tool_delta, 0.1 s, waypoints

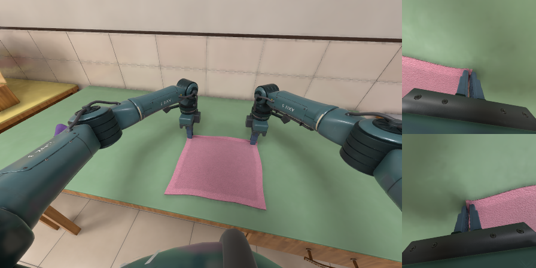R 216 439 476, 0 100 0, -16 0 -99, 6. L -47 439 515, 1 100 0, 19 0 98, 6. Base. Camera 1274, 0 65 76, 100 0 0

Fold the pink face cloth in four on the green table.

R501507506499501500494 L501493505501500500501 B500501500
